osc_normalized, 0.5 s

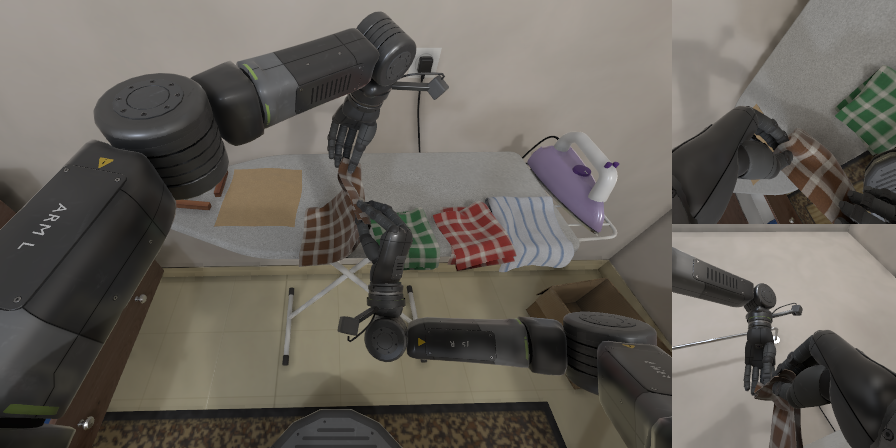R 447 -50 1047, 88 45 12, 19 -59 79, 0, tips 14 38 125, 22 51 126, 4 49 126, -13 47 122, -27 49 109. L 547 -32 1061, -40 22 -89, -91 -5 40, 0, tips 16 -49 122, 21 -63 125, 4 -64 124, -12 -60 122, -27 -63 109. Base. Head 0 49. Camera 76 -1 1438, 65 0 -76, 0 -100 0

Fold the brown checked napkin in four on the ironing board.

[-0.050, -0.035, -0.223, -0.146, -0.013, 0.001, 1.00, 0.000, 0.000, 0.000, 0.000, 0.000, 0.000, 0.000, 0.000, 0.000, 0.000, 0.000, 0.000, 0.000, 0.000, 0.000, -0.042, -0.069, -0.225, -0.038, 0.004, 0.002, 0.99, 0.000, 0.000, 0.000, 0.000, 0.000, 0.000, 0.000, 0.000, 0.000, 0.000, 0.000, 0.000, 0.000, 0.000, 0.000, 0.000, 0.000, 0.000, 0.000, 0.000]
